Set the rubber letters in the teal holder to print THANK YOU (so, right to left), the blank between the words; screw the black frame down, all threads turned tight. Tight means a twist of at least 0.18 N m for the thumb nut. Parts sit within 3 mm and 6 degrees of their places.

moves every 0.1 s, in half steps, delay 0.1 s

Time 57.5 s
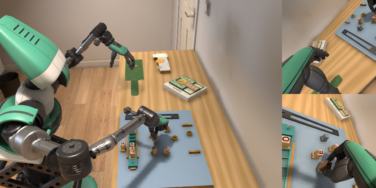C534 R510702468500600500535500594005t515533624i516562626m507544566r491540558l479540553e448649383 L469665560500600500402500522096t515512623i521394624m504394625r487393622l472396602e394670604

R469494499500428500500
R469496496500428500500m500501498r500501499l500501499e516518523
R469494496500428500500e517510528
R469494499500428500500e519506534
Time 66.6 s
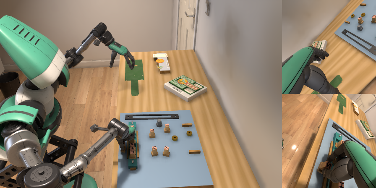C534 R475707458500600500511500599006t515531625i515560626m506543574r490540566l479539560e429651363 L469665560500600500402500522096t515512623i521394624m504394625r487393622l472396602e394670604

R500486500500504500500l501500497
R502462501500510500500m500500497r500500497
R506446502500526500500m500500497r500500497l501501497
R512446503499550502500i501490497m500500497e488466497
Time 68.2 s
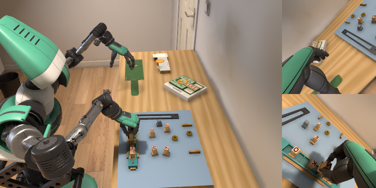C534 R485692460500600500600500510006t515532624i516560626m506545562r490542556l478541551e437633375 L469665560500600500402500522096t515512623i521394624m504394625r487393622l472396602e394670604

hold
hold
hold
R499502502498502499500
R499508502496504495500
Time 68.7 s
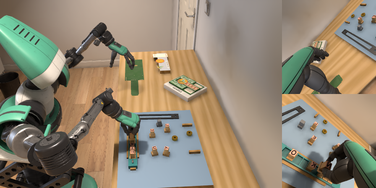C534 R485693460500600500600500504006t515532624i516560626m507545562r490542556l478542551e438632377 L469665560500600500402500522096t515512623i521394624m504394625r487393622l472396602e394670604

R499524502
R498538499
R498544499
R498538499
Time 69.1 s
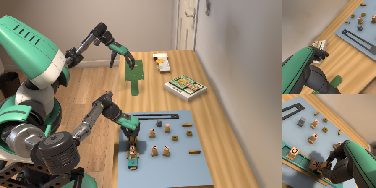C534 R485699460502600498600498502006t515532624i516560626m507545562r490542556l478542551e440634378 L469665560500600500402500522096t515512623i521394624m504394625r487393622l472396602e394670604

R499522502
hold
R500500500
hold
hold
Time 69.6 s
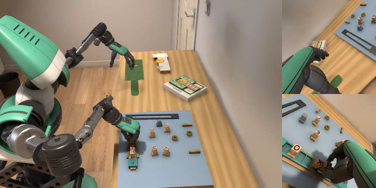C534 R485702460502600498600498502006t515532624i516560626m507545562r490542556l478542551e441636378 L469665560500600500402500522096t515512623i521394624m504394625r487393622l472396602e394670604

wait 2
R500502500
R500504500
R500508500
R500508500
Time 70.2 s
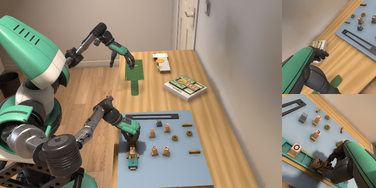C534 R485703460502600498600498502006t515532624i516560626m507545562r490542556l478542551e441636378 L469665560500600500402500522096t515512623i521394624m504394625r487393622l472396602e394670604

R500508500e501494506
R500508500e501494506
R500508500e502500504
R498510499
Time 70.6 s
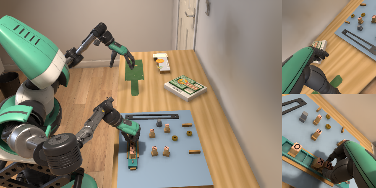C534 R485705460502600498600498502006t515532624i516560626m507545562r490542556l478542551e441636379 L469665560500600500402500522096t515512623i521394624m504394625r487393622l472396602e394670604

R500508500
R500508500
R500504500
hold
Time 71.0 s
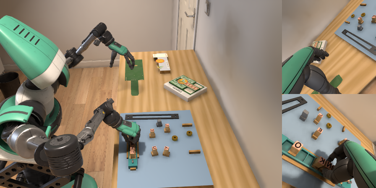C534 R486706460502600498600498502006t515532624i516560626m507545562r490542556l478542551e442637379 L469665560500600500402500522096t515512623i521394624m504394625r487393622l472396602e394670604

R500500500
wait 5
Rt500506498i501494498
Rt500501500i500499500
Rt500499500i500501500
R498500499t500499500i500502500
Rt500498500i500502500
Rt500497500i499502500
Rt500495500i499506500m500499503r500499502l500499501
Rm500499504r500499504l500499503
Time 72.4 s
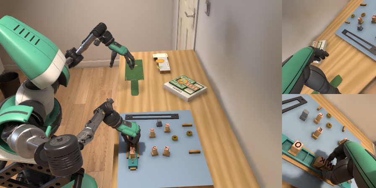C534 R485706460502600498600498502011t515528624i515563626m507545562r490542556l478541551e442637379 L469665560500600500402500522096t515512623i521394624m504394625r487393622l472396602e394670604

Rt500498500m500499508l501497504
Ri500501500m500501505r500499506l501499505
R500490500m500500503
R500470500m500500502r500500504l501500503
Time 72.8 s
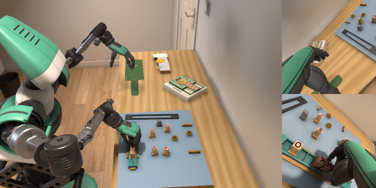C534 R485706460502600498600498502016t515525624i515569626m507544569r490541561l479539555e442637379 L469665560500600500402500522096t515512623i521394624m504394625r487393622l472396602e394670604

R509448497m500500502r500500502l500500502
R527432489500494500500m500500502r500500502l500500502
R550436478500486500500m500500502
R577464467501478503500m500500502e481504478
